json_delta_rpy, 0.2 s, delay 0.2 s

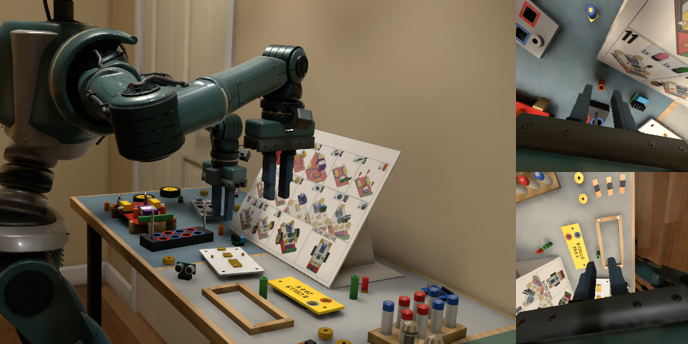R 280 -420 221, 0 0 -100, -100 -10 0, 19. L 403 26 54, 0 1 -100, 26 -96 -1, 31. Base. Camera -273 -1329 471, 48 85 -20, 87 -48 5

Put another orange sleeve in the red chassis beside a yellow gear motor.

{}
